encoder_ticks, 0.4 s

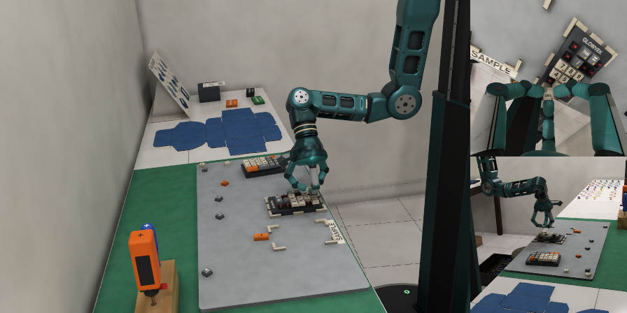R joints 16 -1 102 41 -104 91, 369 -10 66, -1 0 -100, -13 -99 0, 17, tips 0 -17 136, 15 9 137, -13 8 136. Torso joints 791. Base. Camera 787 1029 663, -19 -90 -39, -96 25 -9
2231,2038,3204,2515,862,3081,17,0,-17,136,15,9,137,-13,8,136,791,0,0,2048

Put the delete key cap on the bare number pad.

2318,1962,3265,2488,1033,3262,2,0,-11,133,8,2,131,-8,4,133,791,0,0,2048
